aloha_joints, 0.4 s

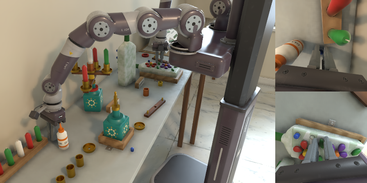R joints 2 44 33 95 0 7 -132, 408 -199 80, 1 0 -100, -76 -65 0, 19. L joints 51 90 -10 65 -10 29 -133, 380 618 22, 1 15 -99, 100 -1 1, 12. Torso joints 808. Base. Camera -341 1036 659, 52 -70 -49, -80 -60 2
[0.896, 1.566, -0.173, 1.133, -0.177, 0.498, -2.323, 0.13, 0.033, 0.769, 0.573, 1.661, 0.006, 0.129, -2.311, 0.20, 0.808, 0.000, 0.000, 0.000]

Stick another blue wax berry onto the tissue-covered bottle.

[0.891, 1.380, -0.158, 1.304, -0.134, 0.503, -2.328, 0.09, 0.054, 0.632, 0.549, 1.751, 0.008, 0.202, -2.260, 0.20, 0.808, 0.000, 0.000, 0.000]
